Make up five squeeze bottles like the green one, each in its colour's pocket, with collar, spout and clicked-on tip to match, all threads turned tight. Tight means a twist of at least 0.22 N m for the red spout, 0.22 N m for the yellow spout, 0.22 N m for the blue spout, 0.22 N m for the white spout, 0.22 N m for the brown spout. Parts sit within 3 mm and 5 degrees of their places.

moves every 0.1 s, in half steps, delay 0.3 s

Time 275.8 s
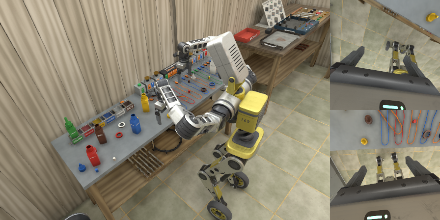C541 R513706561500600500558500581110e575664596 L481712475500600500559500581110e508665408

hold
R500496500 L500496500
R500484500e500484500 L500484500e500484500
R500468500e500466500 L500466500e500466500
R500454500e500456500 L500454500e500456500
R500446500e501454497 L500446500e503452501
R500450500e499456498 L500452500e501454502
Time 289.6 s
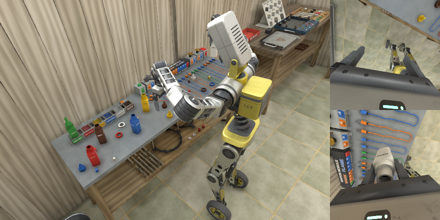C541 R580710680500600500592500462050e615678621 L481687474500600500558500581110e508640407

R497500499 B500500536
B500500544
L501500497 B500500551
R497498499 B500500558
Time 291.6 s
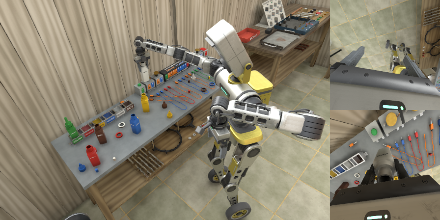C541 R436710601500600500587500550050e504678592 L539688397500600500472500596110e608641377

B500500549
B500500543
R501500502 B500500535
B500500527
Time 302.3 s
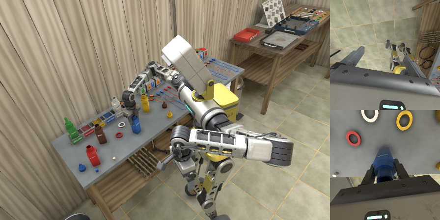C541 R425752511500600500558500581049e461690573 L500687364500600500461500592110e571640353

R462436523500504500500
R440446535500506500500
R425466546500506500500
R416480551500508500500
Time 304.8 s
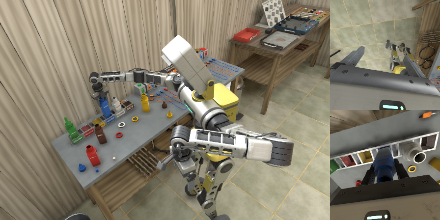C541 R369739544500600500573500569049e441689551 L500687364500600500461500592110e571640353

R500540500
R500528500
R500518500
R500510500
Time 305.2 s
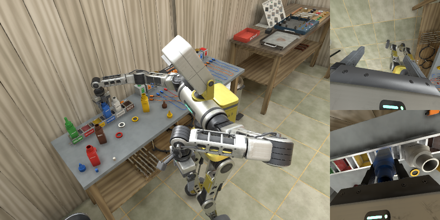C541 R370749544500600500573500569049e442692550 L500687364500600500461500592110e571640353

hold
hold
hold
R500498500500500500513
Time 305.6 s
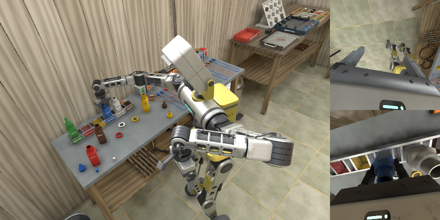C541 R370751544500600500573500569049e442693550 L500687364500600500461500592110e571640353

hold
R500500500
hold
hold
hold
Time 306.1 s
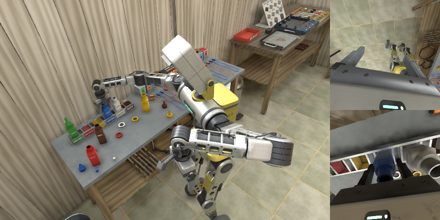C541 R370751544500600500573500569062e442693550 L500687364500600500461500592110e571640353

R500484500
R500466500
R500436500
R501414497500498500506
R500402491500486500500
R500406479500472500500
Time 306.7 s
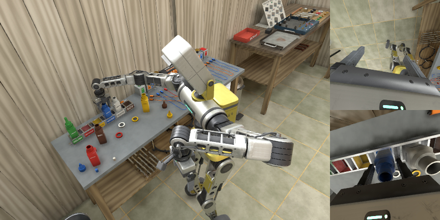C541 R369748544500600500573500569062e442692550 L500687364500600500461500592110e571640353

R501430447499458498500
R503460418502448499500
R503490402502440499500
R503506398500436500500e483500468
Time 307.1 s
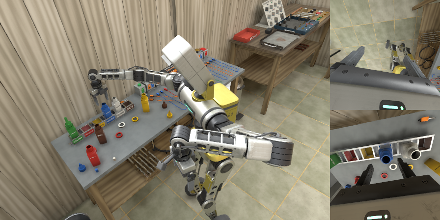C541 R369728542499600500565500576068e441685550 L500687364500600500461500592110e571640353

R502514396499434498500e482502460
R502514396499436498500e481502453
R503516398500442500500
R503516405500446500500
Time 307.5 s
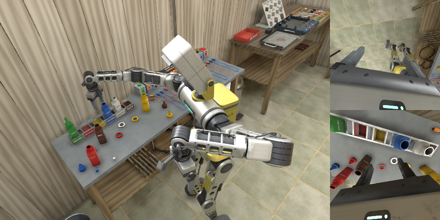C541 R370724523500600501527499596068e438684544 L500687364500600500461500592110e571640353

R503522423500458500500
R500526443500470500500
R501526468498484501500
R499522487
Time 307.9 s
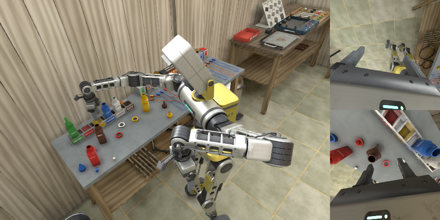C541 R371727501500600501483499598068e434685533 L500687364500600500461500592110e571640353

hold
R500502500499500498500
hold
hold
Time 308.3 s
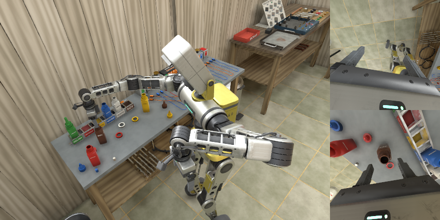C541 R371733492499600500469500595068e433687529 L500687364500600500461500592110e571640353

R500500500
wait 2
R497516499501502502500
R495532498501504502500
R496550497500504500500
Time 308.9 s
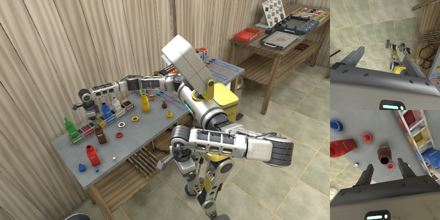C541 R371733492500600500469500595068e433687528 L500687364500600500461500592110e571640353

R497562499
R500566500500502500500
R500558500
R500542500
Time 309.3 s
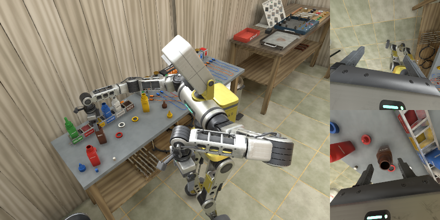C541 R370741492500600500471500596068e433690528 L500687364500600500461500592110e571640353

R500526500
R500512500
hold
hold
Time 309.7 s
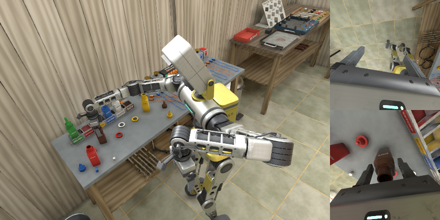C541 R370752492500600500472500596068e433696527 L500687364500600500461500592110e571640353

R500498500500500500477
hold
hold
R500500500
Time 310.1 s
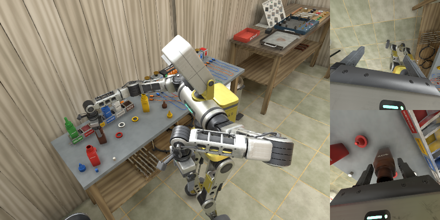C541 R370753492500600500472500596051e433696527 L500687364500600500461500592110e571640353

hold
R500500500500500500494
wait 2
R500484500
R502464504
R508434511500502500500e500468525
R519416522500506500500e504464541
R531412540500514500500e512466559
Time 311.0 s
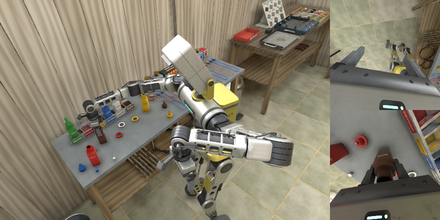C541 R370750492500600500472500596050e433695528 L500687364500600500461500592110e571640353

R542422555499524498500
R549436569499530498500
R555450575501532497500
R558462580500534500500
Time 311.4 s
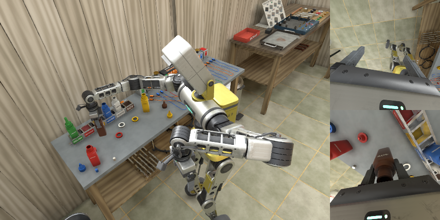C541 R374735497499600500477499597050e435689536 L500687364500600500461500592110e571640353

R556468586500536500500
R552470590499536498500
R545470590499536498500
R537470592502538499500
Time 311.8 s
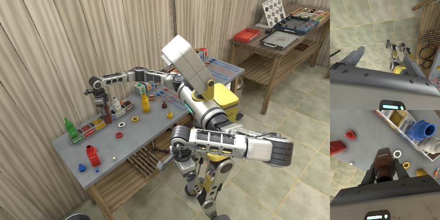C541 R387723515499600500503500600050e446686557 L500688364500600500461500592110e571640353

R531468595502538499500
R526468597500536500500
R520470599500536500500
R513478602500536500500
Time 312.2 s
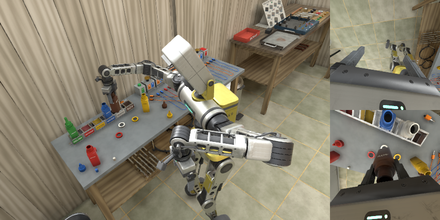C541 R395717532499600500527500596050e454684567 L500687364500600500461500592110e571640353

R508488603500534500500
R507518596500532500500
R508548585502530499500
R504574562502524499500
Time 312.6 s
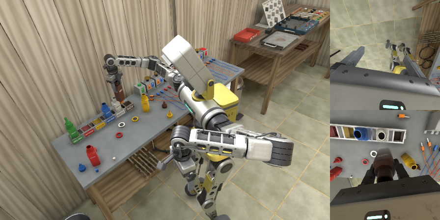C541 R400711556499600500555500584050e466681576 L500687364500600500461500592110e571640353

R503586539500518500500
R502582520500510500500
R500568509
R502546504
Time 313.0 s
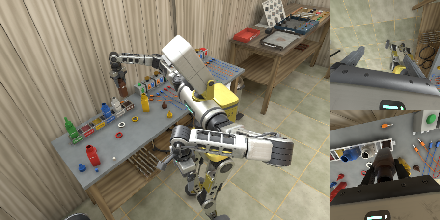C541 R401720571500600500569500572050e471681579 L500687364500600500461500592110e571640353

R501528502
R500512500
hold
hold
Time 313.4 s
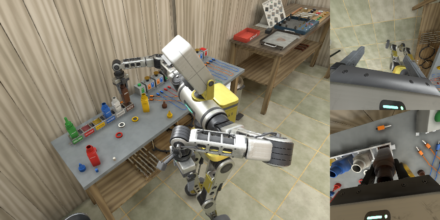C541 R401735574500600500573500569050e473681580 L500687364500600500461500592110e571640353

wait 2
R499514498
R498528496
R499540498
R498546501
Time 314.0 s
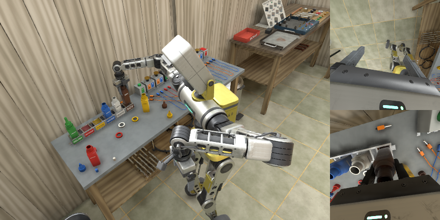C541 R401736574500600500573500569050e473681580 L500687364500600500461500592110e571640353

R500546500
R500540500
R500528500501500502500
R500518500
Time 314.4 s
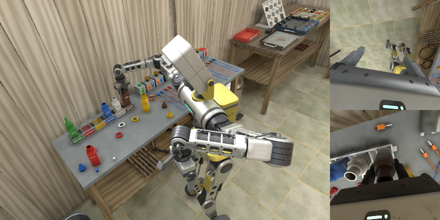C541 R401744574500600500573500569050e472682580 L500687364500600500461500592110e571640353

R500508500
hold
hold
hold
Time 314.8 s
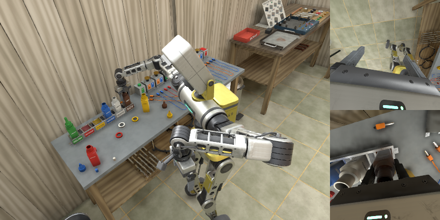C541 R401751574500600501573500569050e472682580 L500687364500600500461500592110e571640353

R499500498500500500513
hold
R500500500
hold
hold
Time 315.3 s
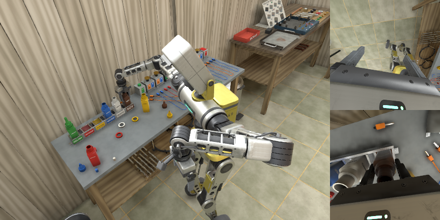C541 R401751574500600501573500569063e472682579 L500687364500600500461500592110e571640353

hold
R500482500
R500460500
R500430500
R506410499500494500506
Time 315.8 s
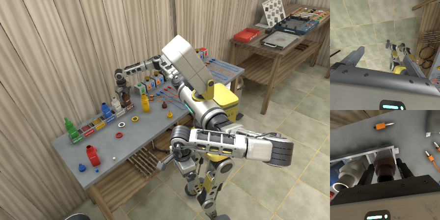C541 R401750574500600501573500569063e472682579 L500687364500600500461500592110e571640353

R528408494500474500500
R557422487499452498500e548486521
R583452482499438498500e569486526
R598484476499432498500e590484526
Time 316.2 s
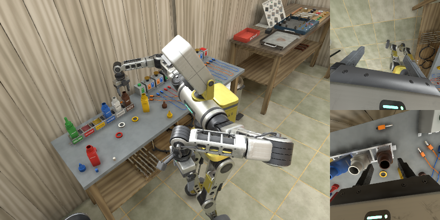C541 R402735574499600501570500572069e474681580 L500687364500600500461500592110e571640353

R605502474499430498500
R603510475499434498500
R589518479499446498500
R568524483499462498500
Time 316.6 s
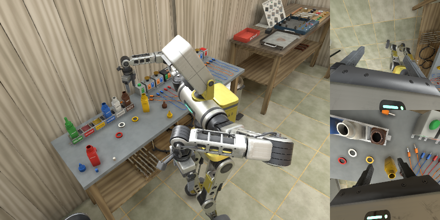C541 R420727569499600501530499595069e488677585 L500687364500600500461500592110e571640353

R540524489499478498500
R518522495
R504514498
hold
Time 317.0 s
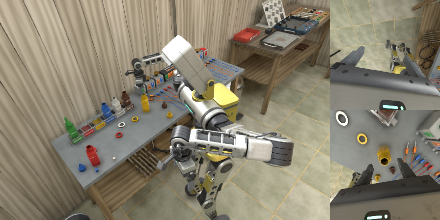C541 R438731565500600501494499600069e507673587 L500687364500600500461500592110e571640353

R500500500
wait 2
R498516501500502500500
R494532501500504500500
R496550500e489510501
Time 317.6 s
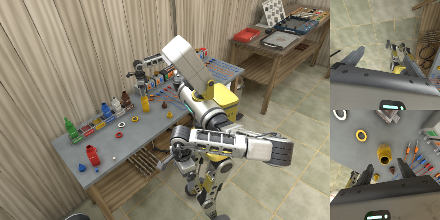C541 R438733565500600501494499600069e507673587 L500687364500600500461500592110e571640353

R497562499500502500500
R498564501
R501558502
R500542500
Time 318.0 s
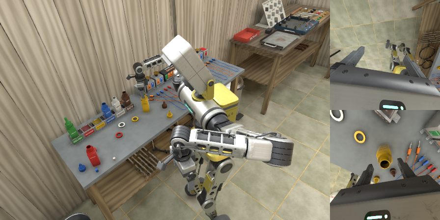C541 R438739565500600501495499600069e506674587 L500687364500600500461500592110e571640353

R500526500
hold
R500502500
hold
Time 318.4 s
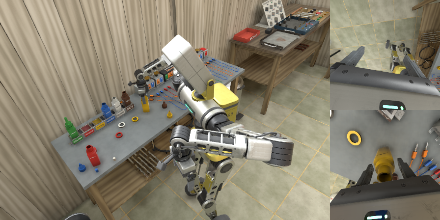C541 R438752565500600500496500600069e502674587 L500687364500600500461500592110e571640353

R500500500498500501477
hold
hold
hold
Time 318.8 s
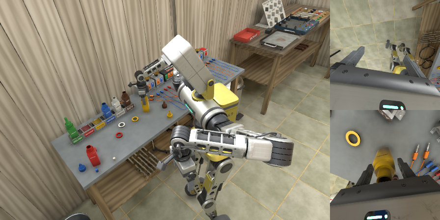C541 R438752565500600500496500600069e502674587 L500687364500600500461500592110e571640353

hold
R500500500500500500494
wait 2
R500488500
R500474500
R500454500
R502440499
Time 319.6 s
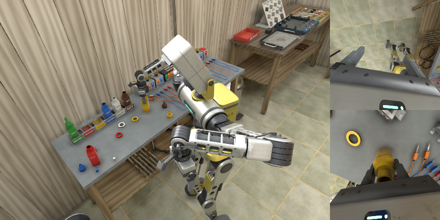C541 R438752565500600500496500600049e503674587 L500687364500600500461500592110e571640353

R501440497e512506500
R500450500e509504500
R498466501e502500499
R500480500
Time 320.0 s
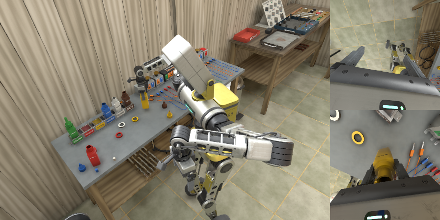C541 R438740565500600500496500600049e506674587 L500687364500600500461500592110e571640353

hold
R500498500
hold
hold
